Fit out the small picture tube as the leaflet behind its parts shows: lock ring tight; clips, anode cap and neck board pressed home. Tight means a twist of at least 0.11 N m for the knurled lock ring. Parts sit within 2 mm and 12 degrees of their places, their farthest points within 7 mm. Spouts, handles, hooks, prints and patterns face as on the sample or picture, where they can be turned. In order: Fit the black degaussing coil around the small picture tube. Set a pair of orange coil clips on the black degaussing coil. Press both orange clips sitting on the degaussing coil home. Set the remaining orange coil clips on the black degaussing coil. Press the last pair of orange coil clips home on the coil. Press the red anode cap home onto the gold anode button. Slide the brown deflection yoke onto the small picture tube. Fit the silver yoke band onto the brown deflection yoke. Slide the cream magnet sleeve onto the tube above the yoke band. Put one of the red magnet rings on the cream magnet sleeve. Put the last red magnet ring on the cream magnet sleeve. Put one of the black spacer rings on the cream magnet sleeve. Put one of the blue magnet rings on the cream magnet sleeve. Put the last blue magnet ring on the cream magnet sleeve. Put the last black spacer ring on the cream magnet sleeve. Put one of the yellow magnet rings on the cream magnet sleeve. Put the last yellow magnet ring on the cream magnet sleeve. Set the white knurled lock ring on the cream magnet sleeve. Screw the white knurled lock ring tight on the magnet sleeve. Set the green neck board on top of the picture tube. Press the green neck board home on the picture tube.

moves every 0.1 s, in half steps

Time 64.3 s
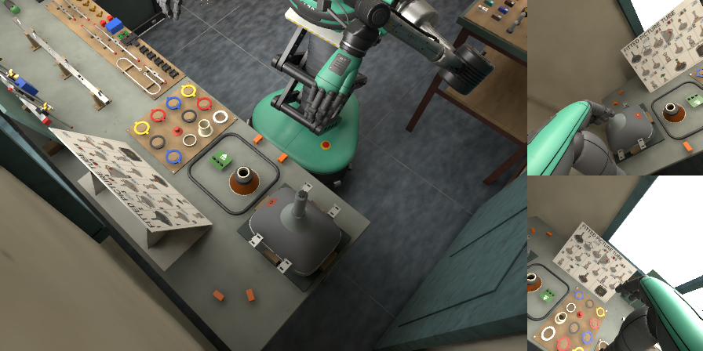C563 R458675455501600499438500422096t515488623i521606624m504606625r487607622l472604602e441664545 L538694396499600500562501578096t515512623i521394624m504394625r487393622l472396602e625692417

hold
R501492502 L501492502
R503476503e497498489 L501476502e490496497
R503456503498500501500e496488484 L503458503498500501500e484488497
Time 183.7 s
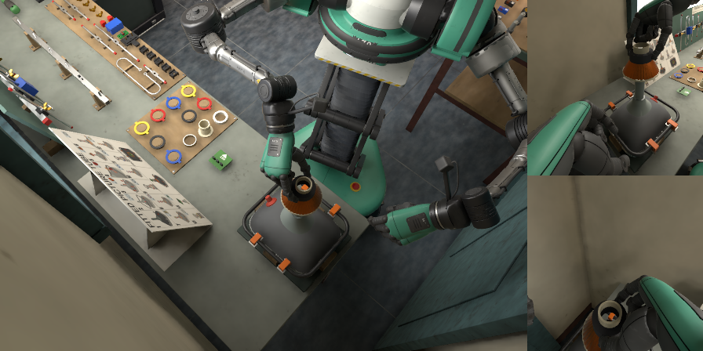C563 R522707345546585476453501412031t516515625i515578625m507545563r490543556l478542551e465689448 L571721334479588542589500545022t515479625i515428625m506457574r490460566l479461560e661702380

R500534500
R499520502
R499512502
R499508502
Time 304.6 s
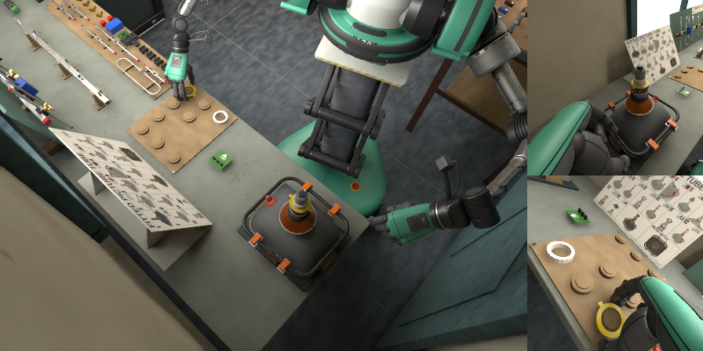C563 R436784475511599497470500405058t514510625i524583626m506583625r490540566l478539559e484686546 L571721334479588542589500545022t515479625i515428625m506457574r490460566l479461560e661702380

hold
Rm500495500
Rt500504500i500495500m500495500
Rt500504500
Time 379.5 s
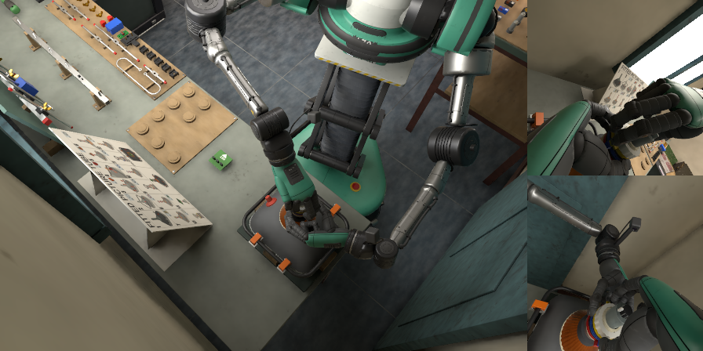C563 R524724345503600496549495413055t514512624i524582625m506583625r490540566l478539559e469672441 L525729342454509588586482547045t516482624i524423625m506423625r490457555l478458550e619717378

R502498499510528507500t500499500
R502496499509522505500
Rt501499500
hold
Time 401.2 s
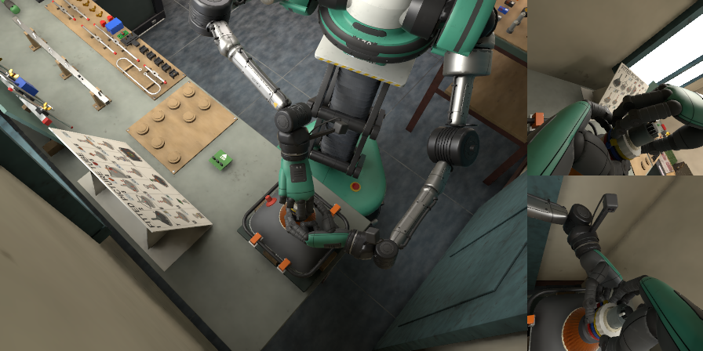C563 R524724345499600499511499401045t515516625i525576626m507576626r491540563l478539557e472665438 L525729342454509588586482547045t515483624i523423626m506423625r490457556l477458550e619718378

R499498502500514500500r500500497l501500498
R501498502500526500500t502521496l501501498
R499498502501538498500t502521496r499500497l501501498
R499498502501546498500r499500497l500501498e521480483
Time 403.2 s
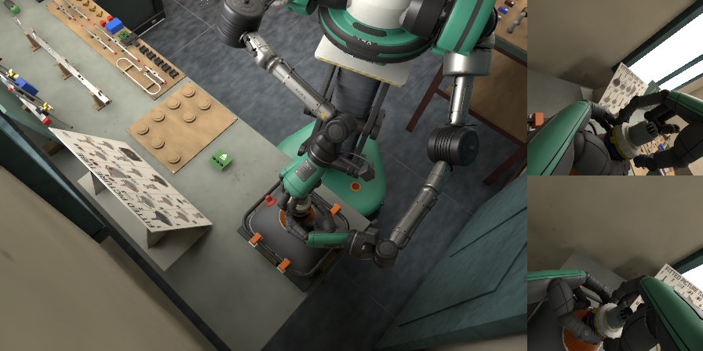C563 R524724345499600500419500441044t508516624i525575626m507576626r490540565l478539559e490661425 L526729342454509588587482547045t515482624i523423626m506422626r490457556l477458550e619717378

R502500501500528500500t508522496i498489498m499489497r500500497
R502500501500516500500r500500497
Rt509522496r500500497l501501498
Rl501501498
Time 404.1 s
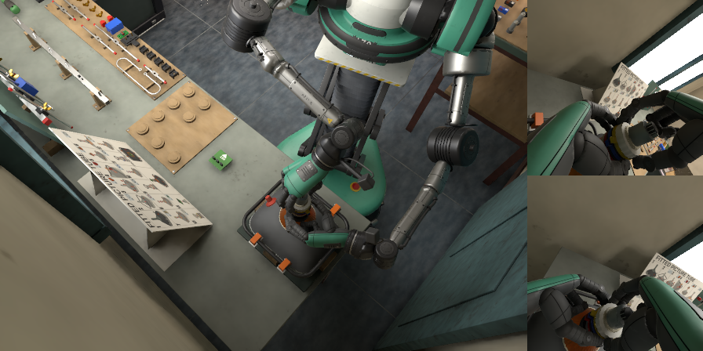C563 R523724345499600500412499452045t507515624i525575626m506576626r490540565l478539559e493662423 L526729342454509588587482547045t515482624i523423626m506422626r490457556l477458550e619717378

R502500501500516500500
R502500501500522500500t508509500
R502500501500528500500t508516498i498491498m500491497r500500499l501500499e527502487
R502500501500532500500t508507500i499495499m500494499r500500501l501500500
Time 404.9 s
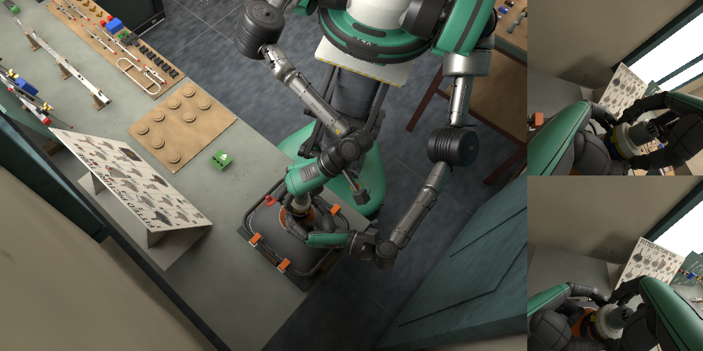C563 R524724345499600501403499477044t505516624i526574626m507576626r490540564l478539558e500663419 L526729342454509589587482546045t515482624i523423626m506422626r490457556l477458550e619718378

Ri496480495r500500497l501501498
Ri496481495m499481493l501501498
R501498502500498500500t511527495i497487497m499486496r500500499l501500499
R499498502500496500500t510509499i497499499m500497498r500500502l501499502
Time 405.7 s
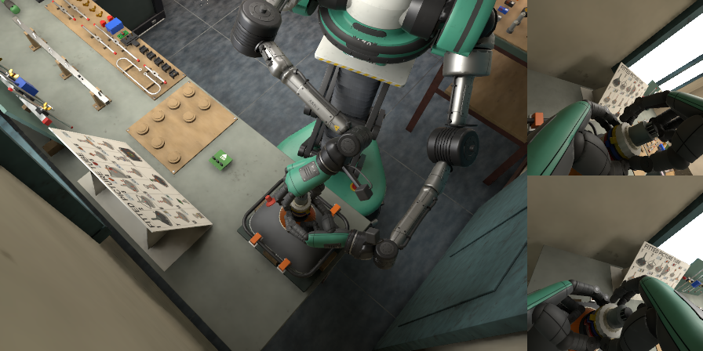C563 R524723345499600500405499468052t513513624i523580625m506581625r491540565l478539560e497662421 L526729342454509588587482547045t515482624i523423626m506422626r490457556l477458550e619718378

R502498501500458500500i500501500e467484520
R501498502500442500500
R499500502500420500500
R499500504500400500500
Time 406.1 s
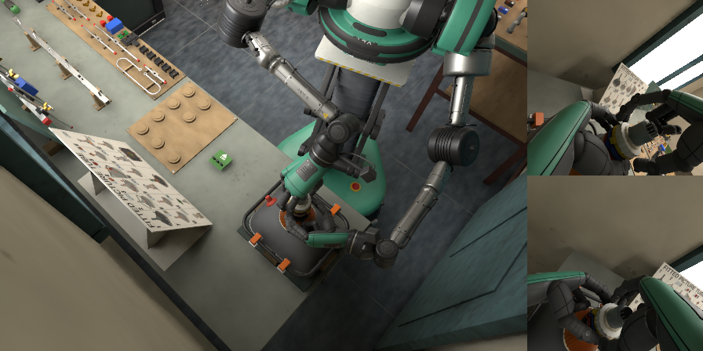C563 R524723345499600501425500433054t515512624i523582625m507581625r491540566l478539560e488660426 L526729342454509588586482547045t515482624i523423626m506422626r490457556l477458550e619718378

R499500504499390502500e421506556
R501500502499392502500
R501500502498408499500
R500498500498428499500e463514533
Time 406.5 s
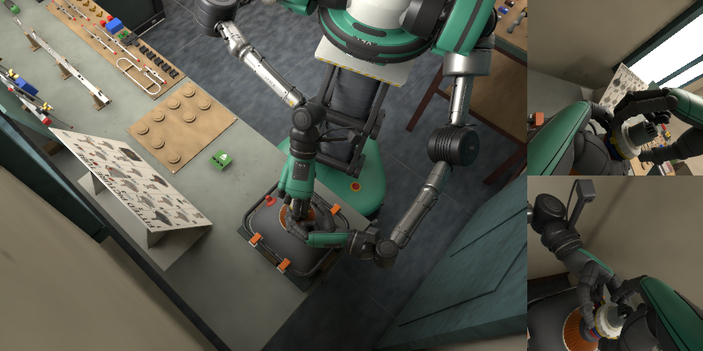C563 R524724345498600500489500401054t515512624i523582625m507581625r491540566l478539560e475663436 L526729342454509588586482547045t515482624i523423626m506422626r490457556l477458550e620718378

R498498499498458499500 Lt507482497i499510498m500512496
hold
R501502502501498498500
hold
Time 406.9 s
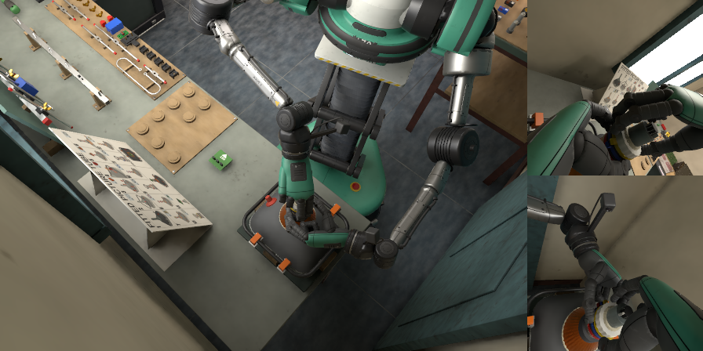C563 R524724345498600499508499400054t515512624i523582625m507581625r491540566l478539560e472664438 L525729342454509588586482547045t515483624i523423626m507423625r490457556l477458550e619718378

Rt500504500i500497500m500497500
Rt500509500i500492500m500491500
R500498500500502500500t500504500i500495500m500494500
Rt500509500i500496500m500497499r499501499l501501499
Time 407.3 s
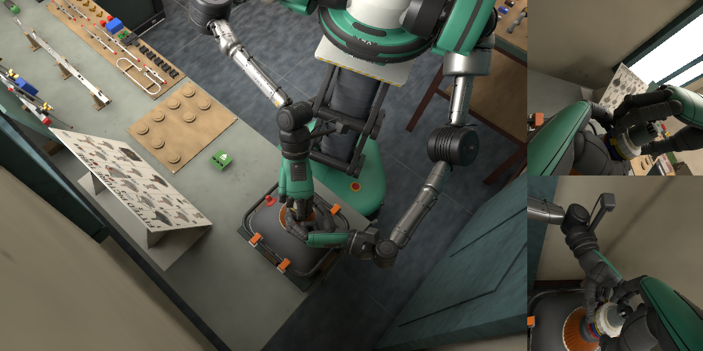C563 R524724345499600499508499400047t515516624i524577625m507577626r491540566l478539560e472664438 L525729342454509588586482547045t515483624i523423625m507423625r490457556l477458550e619718378

Rt500502500i500498500m500497499r499500500l501500500
R501498502500502500500t500504500i500495500m500494499
R500498500500504500500t500505500m500495500r500500501
R500500500500510500500m500495500
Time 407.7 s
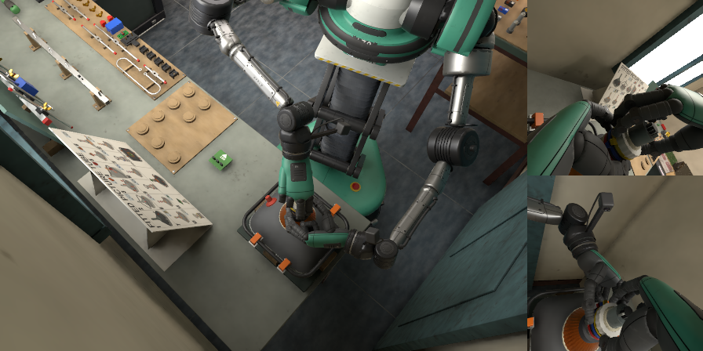C563 R524724345499600500505500400046t515515625i524576626m507576626r490540566l478539560e473664438 L525729342454509588586482547045t515483624i523423625m507423625r490457556l477458550e619718378

R499500502500522500500i500494500m499494500
R499500502500538500500i499494500
R500500500502550501500m499493499
R498500499502558501500
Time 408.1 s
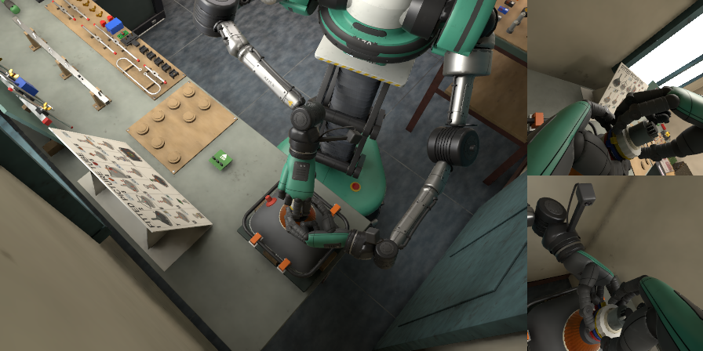C563 R524723344499600500479500402045t512515625i525573626m507576627r490540566l478539560e475662436 L526729342454509588587482547045t515483624i523423626m507423625r490457556l477458550e619718378

R496502501500560500500e535484473
R495502503500550500500t504507500
R495502503502538501500i499496499
R495500503502522501500
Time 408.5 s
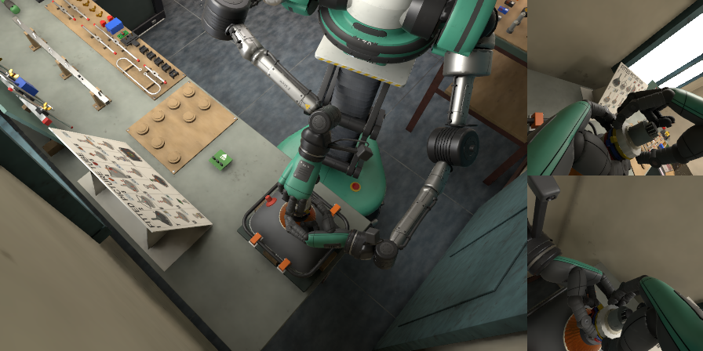C563 R524723344499600500452499412046t510514625i525573626m507576627r490540566l478539560e481660431 L526729342454509588587482547045t515483624i523423626m507422625r490457556l477458550e619718378

Rt505511499i498492499m500493498r500500499
R497500503500504500500t506523496i497486497m500488496r500500497l501501498
Rt504507500i499496500m500495499r500501500l501500500
Rt504507500i499496499r500500501
R501500502500502500500
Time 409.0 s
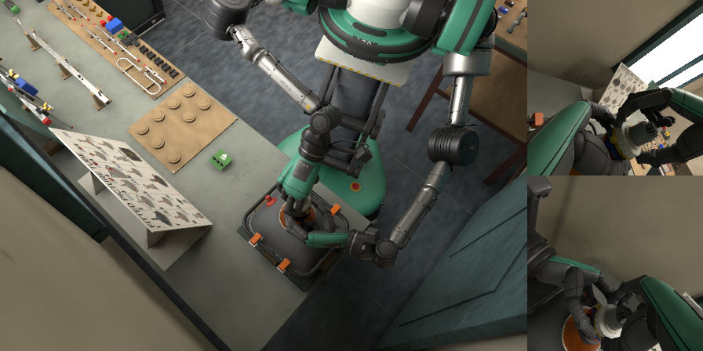C563 R524723344499600500448500414045t511514625i525574626m507574626r491540566l478539559e482660431 L525729342454509588587482547045t515483624i523423626m507422625r490457556l477458550e619718378

R501500502500508500500
R502500501500516500500
R502500501500528500500
R502500501500536500500t505514498i498493499m499493498r499501499l501501499
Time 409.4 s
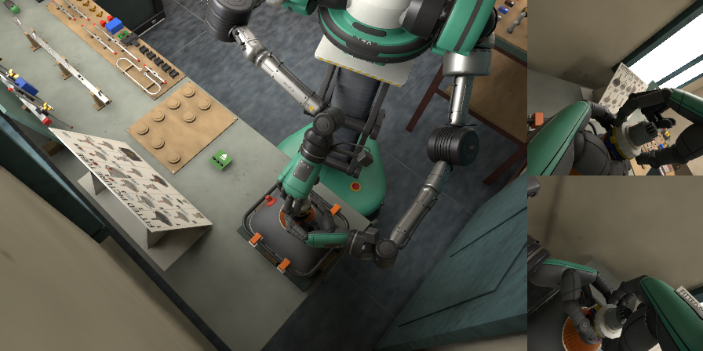C563 R524723344499600500440500420045t509514625i525573626m507574626r491540566l478538560e484660429 L525729342454509588587482547045t515483624i523423626m507422625r490457556l477458550e619718378

R502500501500540500500t507526495i497487497m499487495r500500497l501500497
R502500501500538500500t509536490i497482495m499482493l501500497
R499498502500532500500t508508500i499496500m499495499r500500501l501500501
R499498502500526500500t510508501i499497500e522496488
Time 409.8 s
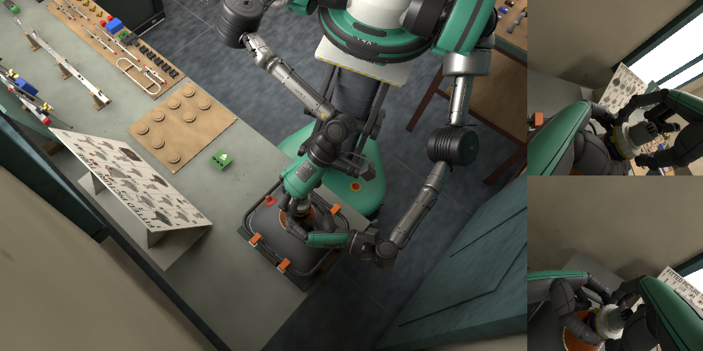C563 R524724344499600500423500436043t505515624i525572625m507575626r491540564l478539557e489661425 L526729342454509589587482547045t515483624i523423626m507422625r490457556l477458550e619717378

hold
Rt510510500
hold
Rm500494499
R502498501500504500500t509509500m500497499
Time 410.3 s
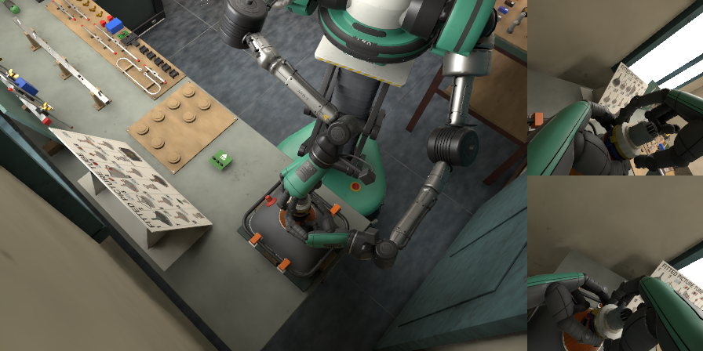C563 R524723344499600500418500442045t507514624i525573626m506575626r490540566l478539560e491660425 L526729342454509588587482547045t515483624i523423626m507422625r490457556l477458550e619718378

R502498501500510500500
R500500500500516500500t508508500
R500500500500520500500t506513498i498492498m500492497r500500499l501500499
R499498502500520500500t506525495i497486497m499486496r500500497l501500497
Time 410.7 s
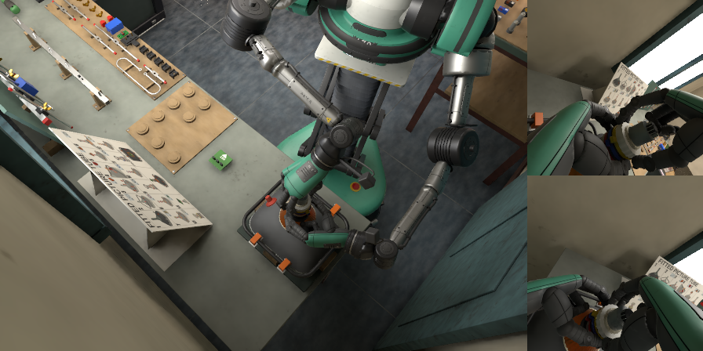C563 R524723344499600500414500450045t509514624i525573626m507576626r490540566l478539560e493661423 L526729342454509588587482547045t515483624i523423626m507422625r490457556l477458550e619718378

R499498502500514500500t508536491i497481495m499481494 Lt506482497i500510498
Rr500500497
Rr499500497l501501498
Rl501501498
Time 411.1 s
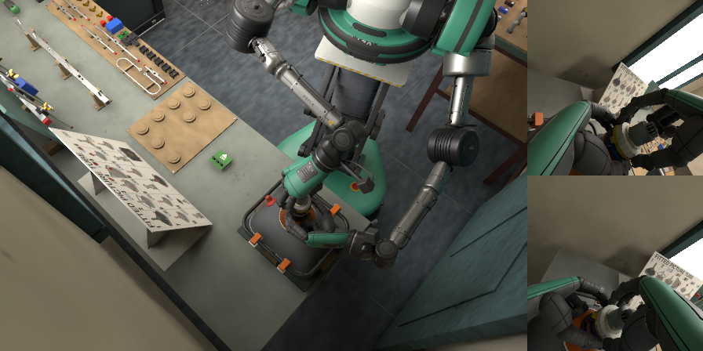C563 R524723344500600501411500455043t509515624i526572626m507575626r491540563l478539557e494661422 L525729342454509588587482547045t515483624i523423625m507422625r490457556l477458550e619718378

Rt506502500i498504499m500502499r499501504l501500503 Lt506478496i499511498m498514496l501500501
R501498502499498502500t506497500i498509499m500507499 Lt506470492i499516497m498518494
R499498502499496502500i498509500 Lt507468492i499517497
R500498500500490500500 Lm499519494l501500500
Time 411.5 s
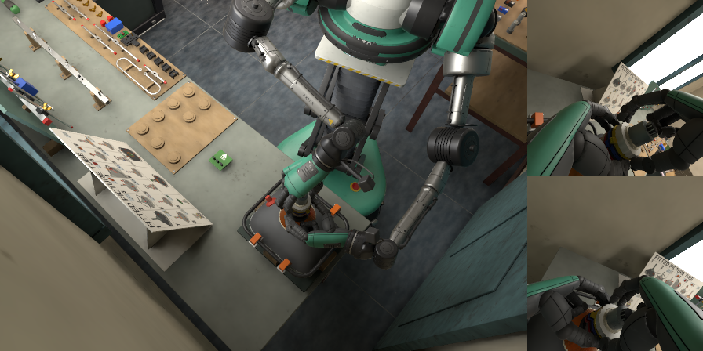C563 R523723344499600501412499453053t514513624i524581625m506581625r490540566l478539560e494661423 L525729342454509588586482547044t515482624i523423625m506423625r490456556l476458551e619718378

R500498500500486500500 Lt507468491
R502496501500480500500
R501496502500474500500
R501498502500454500500e464488525
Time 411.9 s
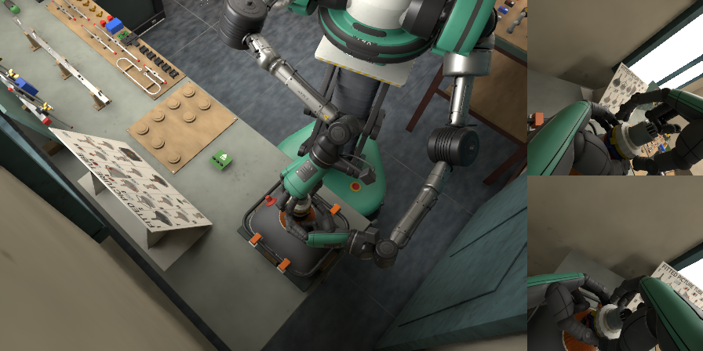C563 R524723344499600501421500439054t515512624i524582626m506581625r490540566l478539560e491661424 L525729342454509588586482547044t515482624i523423625m506423625r490457556l476458551e619718378

R501500502500432500500
R501500504498408499500 L500500500
R503502505500396500500e426514556
R501500504500400500500
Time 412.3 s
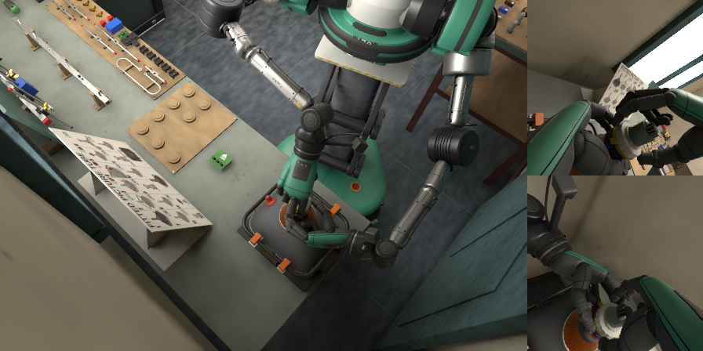C563 R524723345498600501474500403054t515512624i524582626m506581625r490540566l478539560e478661433 L525729342454509588586482547044t515482624i523424625m506423625r490457556l476458551e619718378

R501498502498416499500
R501500502498450499500 L502500501
hold
Rl501500500
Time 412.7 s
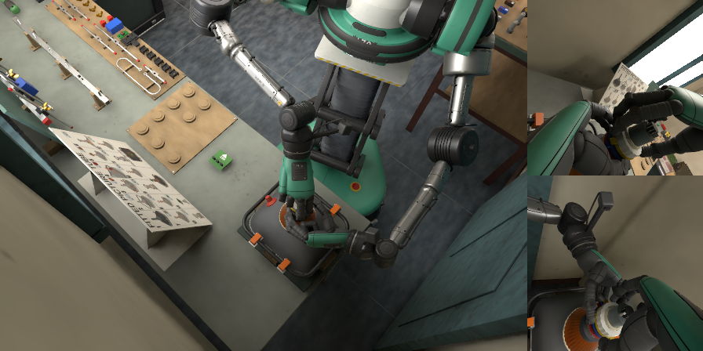C563 R524724345498600500505500400054t515512624i524582626m506581625r490540566l478539560e473664438 L525729342454509588586482547044t515482624i524423625m506423625r490457556l476458551e619718378

R500498500
Rt500504500i500497500m500498500
Rt500510500i500491500m500492500
Rt500511500i500488500m500489500
Rt500503500i499498500m500498500
Rt501516497i499492498m500493498r500500498l501500498
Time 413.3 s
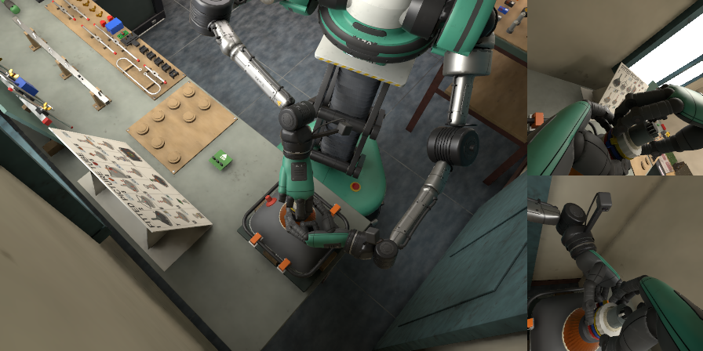C563 R524723345499600500504500400046t515516625i525577626m506577626r490540566l478539560e473664438 L525729342454509588586483547044t515482624i524423625m506423625r490457556l476458551e619718378

R501500502500502500500t500505499i499493499m500495499r500500499l501500500
R502500501500504500500t500505500i499494500m500495500
R502500501500508500500r500500501
R501500502500516500500i499493500m500495500e508490494
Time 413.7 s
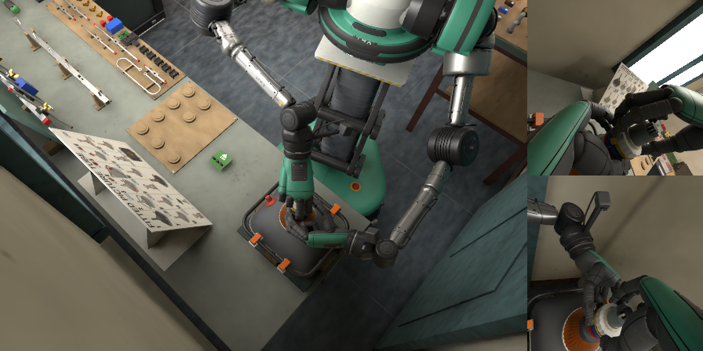C563 R524723345499600500501500400046t513516625i524576626m506577626r490540566l478539559e473664438 L525729342454509588586482547044t515482624i524423625m506423625r490457556l476458551e619718378

R499500502500530500500m500494499
R500500500500540500500t503507499
R498500499502546499500t504507500m500493499
R498500499502548499500i499494499e527488479
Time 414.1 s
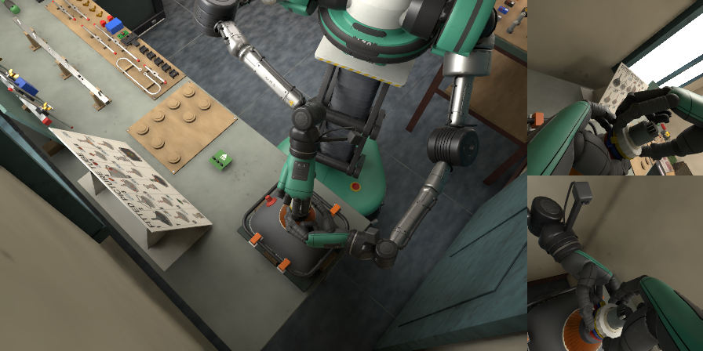C563 R524723345499600500476500403045t509515624i525575626m507576626r490540566l478539560e476662435 L526729342454509588587482547044t515482624i524423625m506423625r490457556l476458551e619718378

R500500500500548500500
R500500500499546502500
R498500499500538500500
R498500501500530500500t506511499i498493499m499494498r500500499
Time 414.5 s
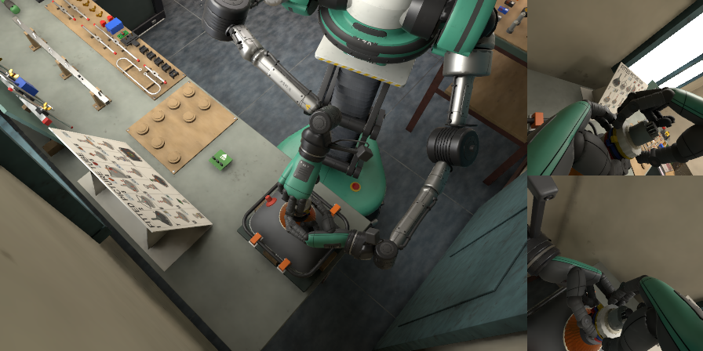C563 R524723344499600500451499413045t510515625i525573626m508576626r490540566l478539560e482661430 L526729342454509588587483547044t515482624i524423626m506423625r490457556l476458551e619718378

R497498503500518500500t507523495i498488497m498488496r500500497l501500497
R497498503t506509500i498496500m499493499r500500499l501500500
Ri498496499r500500501
hold
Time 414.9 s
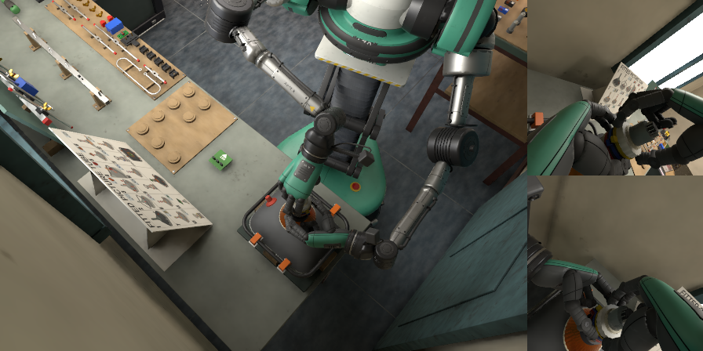C563 R524723344499600500442499418045t510515625i526574626m507576626r490540565l478539559e483661429 L526729342454509588587482547044t515482624i524423626m506423625r490457556l476458551e619718378

R497500503502502501500
R498500501500508500500
R499500502500516500500
R500500500500528500500t504515497i498493498m499492497r500500499l501500499e523494486
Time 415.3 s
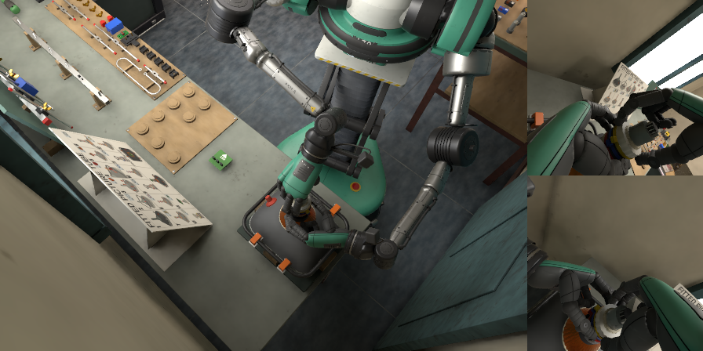C563 R523723344499600500438499421045t511514625i525574626m507575627r490540566l478539560e484661429 L526729342454509588587482547044t515482624i524423626m506423625r490457556l476458551e619718378

R502498501500536500500t505527494i498487497m499487495r500500497l501500497
R500498500500540500500t508537489i497482495m499482493
R499496502500538500500t509537490i497483496r500500497
R499496502500532500500r500500497l501501498
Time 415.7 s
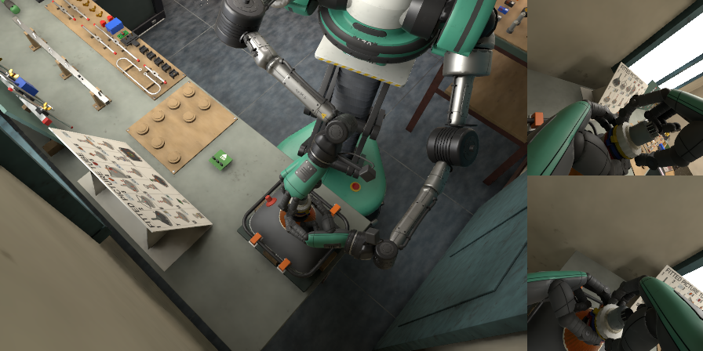C563 R524724344499600500421499439043t505516624i525572625m507575626r491540563l478539557e490660425 L526729342454509589587482546044t515482624i524423626m506423625r490457556l476458551e619718378

R499496502500526500500l501501498
Rt511507500i499498500m499496499r499501503l501500503
Rt512513500i499497500m499495499
Rt513525496i498490498m499489497r499501501l501500501
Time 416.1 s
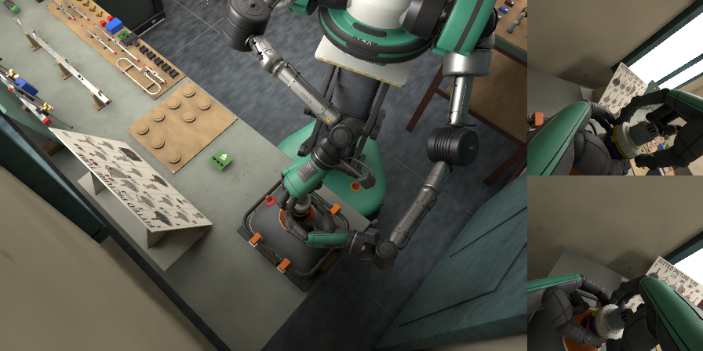C563 R524723344499600500415499448044t504515624i525573626m507575626r490540565l478539559e492661424 L526729342454509589587482546044t515482624i524423626m506423625r490457556l476458551e619718378

Rt513537491i497484496m498483494r500500497l501500497
R500498500t513539490i497483496m498482494l501500497
Rr500500497l501501498
Rr500500497l501501498
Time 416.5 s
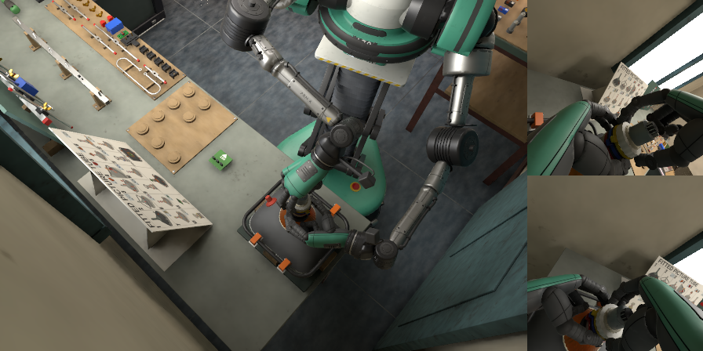C563 R524723344499600500415499448043t504516624i525573626m507575626r490540562l478540556e492661424 L526729342454509589587482547044t515482624i524423626m506423625r490457556l476458551e619718378

R499496498l501501498
Rt511508501i499496500m500494500r500500505l501499504
Rt511518498i498493499m500493498r500501504l501499504
Rt511508500i498497499m500496499r499501505l501499504
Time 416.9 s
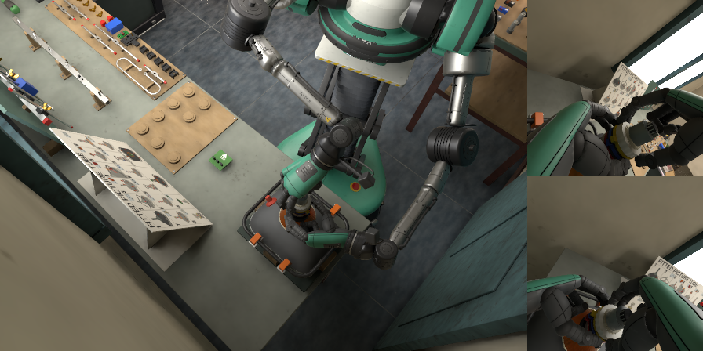C563 R523723344499600501415500448044t504515624i525573626m506575626r491540564l478539558e492661424 L526729342454509588587482547044t515482624i524423626m506423625r490457556l476458551e619718378

Rt511514499i498494499m500495498
R501498498500498500500t512525496i498489498m500489497r500500499l501500499 Lt506472493i498516497m499517495
R502498499500492500500t512535492i497484496m499485495r500500497l501500497 L502500501501496498500t506474494i498515497m499516495
R502500499500482500500t512534492 L502500501501492498500t506476494i498514497m499515495
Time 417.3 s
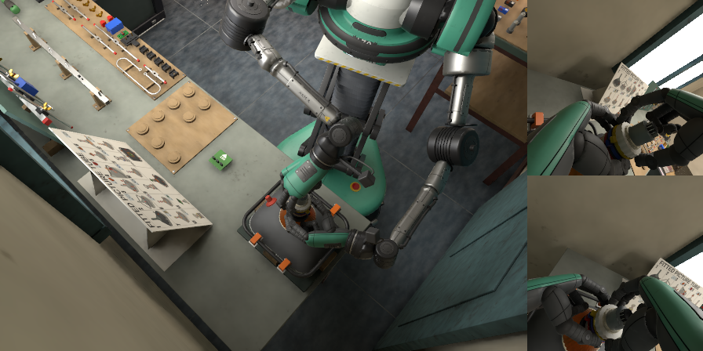C563 R523723344499600501417500444043t505515624i525573626m506574626r490540563l478539557e492661424 L526729342453509588586482548044t515482624i523423626m506423625r490457556l476458551e619718378

R502502499500474500500t511533493r500500497l501501498e482494511 L502502501501490498500t506480496i499512498m500513496
R502504501500468500500i498485497m500486496r500500497l501501498 L504502501501488498500
R502504501500466500500t510531494m500487496l501501498 L504502501501488498500
R502502501500472500500r500500497l501501498 L502502501501490498500i499511498
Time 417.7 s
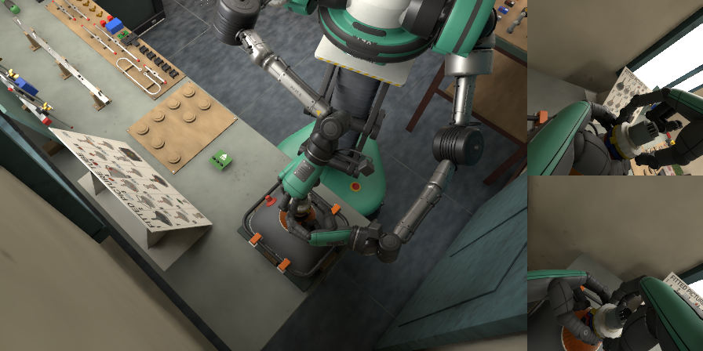C563 R523723345499600501431500428043t509515624i525573626m506573626r491540560l478540555e487660427 L526729342447509584582482554045t515482624i523423625m507423625r490457556l476458551e624721380

R504500499500480500500l500501498 L502500501501494498500
R504500499498488499500m500488496r499501497l500501498 L502500501501496498500
Rt507530493l500501498
hold
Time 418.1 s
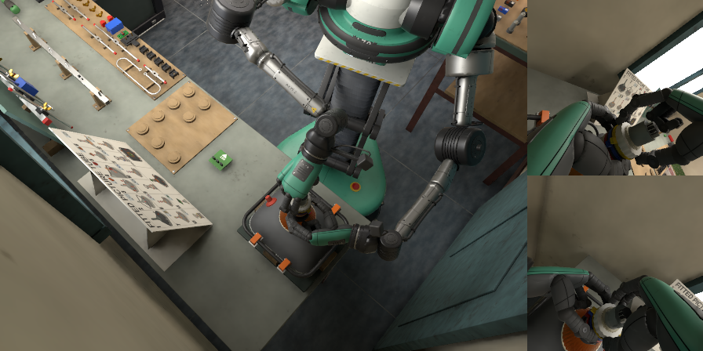C563 R523723345499600500436500423042t510516625i525574626m506573626r490540558l477542553e485660428 L526729342445510583581482556045t515483624i523423625m507423625r490457556l476458551e626722381

R505498497500498500500i498485496r500501499l501500498
hold
Rr500502499
R504498499500498500500 Lt503489498i499505499m499506498
R504498499500494500500i498486497 Lt500499500i500500501m500501500l500500501
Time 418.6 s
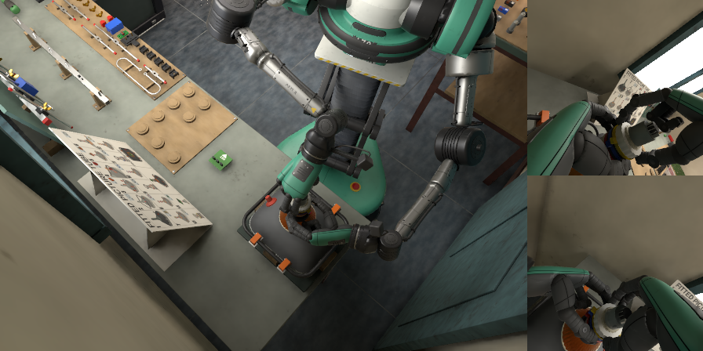C563 R523724345499600501437500423042t509516624i525573626m506573625r491541556l477542551e484661428 L526729342445510583581482556045t515483624i523423625m507423625r490457556l476458551e626722381

R502498499500490500500r499502500 Lt500501500i500499500m500499500l500500501
R503500497498490499500 Lt500502500i500499500m500499500l501500500
R501500496500490500500t506526494 Lt500502500i500498500m500498500l501500500
R501500498500492500500m500491497 Lt500503500i500498500m500498500l500500499
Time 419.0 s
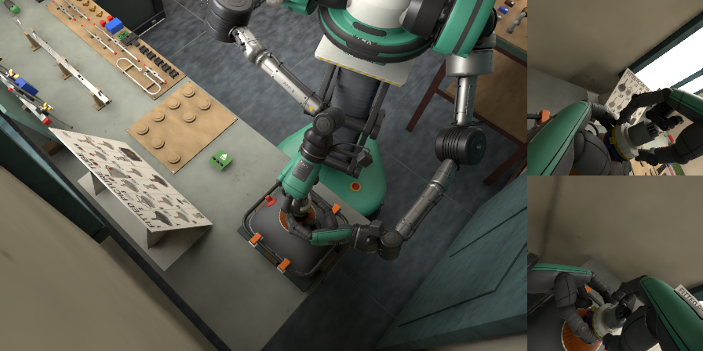C563 R523723345499600501442500419036t511520624i525570625m506571625r490543556l478542551e483661429 L526729342445510583581482556050t515485624i523421626m507420625r490456556l477458551e626722381

R501502498 L503500497t500507500i500493500m499493500r500500503l501502502
R501504498 L504498495i500495500m499494500r500502506l501501503
L505498491t500504500m499497500r500504505l501501504
R501506498 L508498486r500501504l501500503
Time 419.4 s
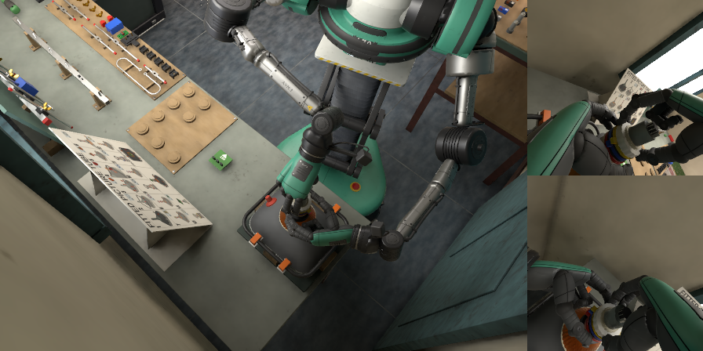C563 R523723345499600500443500418038t511518625i525572625m506571625r490543556l478542551e483661430 L526729342445510583581481556062t515491624i524415626m506414625r490459561l477460554e626721380

L513498477m500501500r500499503l502502503
L519496470r500499503l502501503
Rm500492498 L522496467l501501503
R501504498 L522496467
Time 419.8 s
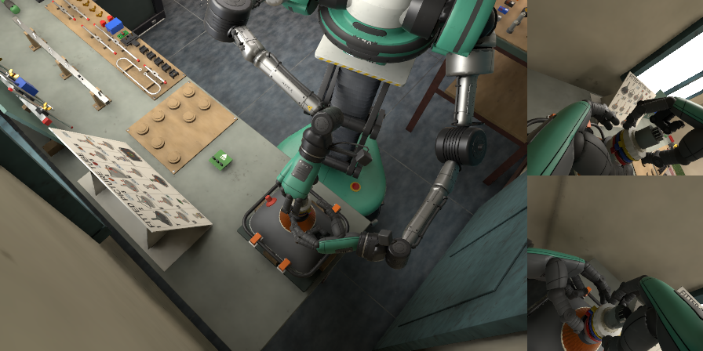C563 R523724345499600500443500418039t511517625i525572626m506571625r490543556l478542551e483661430 L530728336445510583581482556062t515492624i524415626m506415625r490458564l479461558e625719379

L516498473r500501501l500500502
hold
Lr500501501
hold
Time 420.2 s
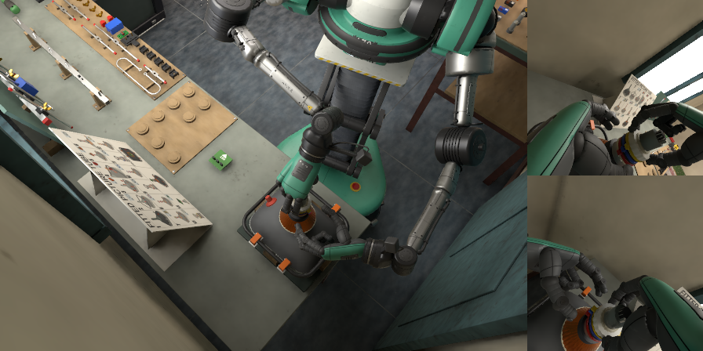C563 R523723345499600500443500418040t511517625i525572626m505571625r490543556l478542551e483661430 L532728333445510583581482556062t515492624i524415626m506415625r490460565l479461560e623717378

Lr500500501
hold
hold
L499502496
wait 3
Rt502515498i499493499m500496499
Rt500499500i500499500m500499500
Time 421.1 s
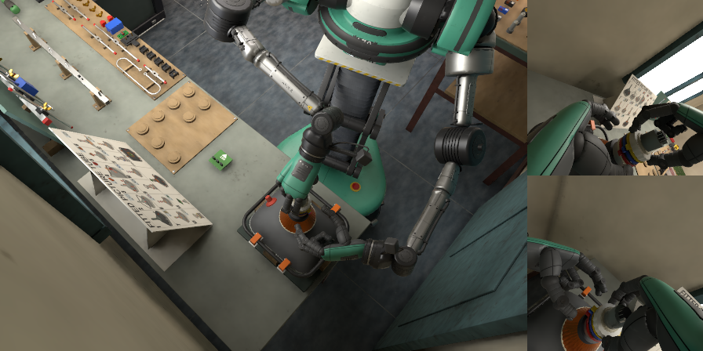C563 R523723345499600500443500418040t511517625i525572626m505571625r490543556l478542551e483661430 L532728333445510583581481556062t515492624i524415626m506415625r490459566l479461560e623717377

Ri500501500m500501500
R502504499t500499500i500502500m500502500
Rt501500500i500503500m500503500
Rt501499500i500503500m500503500
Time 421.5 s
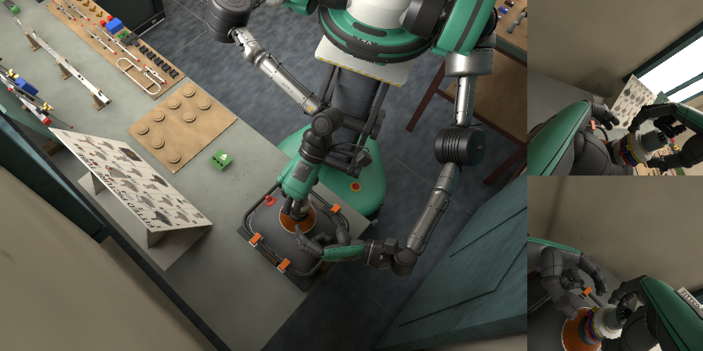C563 R523724344499600500443500418045t510513625i525575626m505573625r490543556l478542551e483661430 L532728333445510583581481556062t515492624i524415626m506415625r490459566l479461560e623717377

Rt503494500i500508500m500508500r500498503l501499503
Rt504489499i499512499m500513500r500497504
Rt504492500i499510500m501511500r500498506l501498506
R500498500t502497500l500499504
